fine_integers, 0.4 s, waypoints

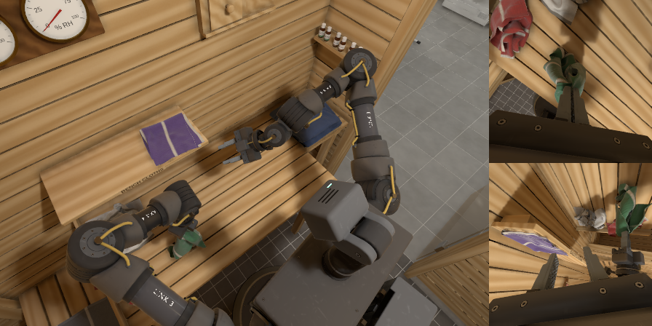R 516 -102 402, 59 55 -59, -81 37 -46, 44. L 478 142 233, 16 5 -99, 33 -95 0, 2. Base. Camera 110 244 1189, 36 -40 -85, -72 -70 2
51585,-10184,40163,-13801,17217,781,4363,47802,14190,23318,-30650,-5137,-2549,214,0,0,0

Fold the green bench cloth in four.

50054,-10538,39067,-12833,16621,3209,4362,50037,13021,30442,-29744,-9353,-1542,56,1,0,5
